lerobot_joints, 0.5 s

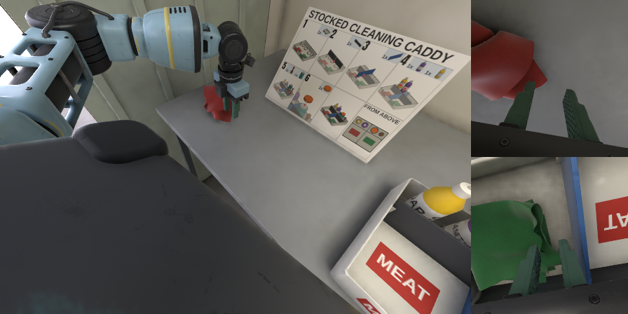R joints 134 74 -110 128 91 -84 62, 388 -339 897, -1 0 -100, 15 99 0, 24. L joints 122 58 -102 95 90 -82 -157, 533 367 873, 1 3 -100, -24 -97 -3, 36. Torso joints 386. Base. Head 40 54. Camera 177 47 1279, 44 38 -81, 65 -76 0
{"right_j1.pos": 134.4, "right_j2.pos": 74.4, "right_j3.pos": -110.1, "right_j4.pos": 128.4, "right_j5.pos": 90.7, "right_j6.pos": -84.1, "right_j7.pos": 61.9, "right_grip.pos": 22, "left_j1.pos": 122.4, "left_j2.pos": 57.8, "left_j3.pos": -101.5, "left_j4.pos": 94.6, "left_j5.pos": 90.1, "left_j6.pos": -82.3, "left_j7.pos": -157.0, "left_grip.pos": 33, "t1.pos": 386.2, "forward.pos": 0.0, "left.pos": 0.0, "turn_left.pos": 0.0, "pan.pos": 40.2, "tilt.pos": 54.4}

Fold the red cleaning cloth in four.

{"right_j1.pos": 134.4, "right_j2.pos": 74.4, "right_j3.pos": -110.1, "right_j4.pos": 128.4, "right_j5.pos": 90.6, "right_j6.pos": -84.1, "right_j7.pos": 61.9, "right_grip.pos": 22, "left_j1.pos": 118.1, "left_j2.pos": 58.1, "left_j3.pos": -102.1, "left_j4.pos": 92.9, "left_j5.pos": 87.7, "left_j6.pos": -78.3, "left_j7.pos": -152.3, "left_grip.pos": 33, "t1.pos": 386.2, "forward.pos": 0.1, "left.pos": 0.0, "turn_left.pos": 0.0, "pan.pos": 40.2, "tilt.pos": 54.4}
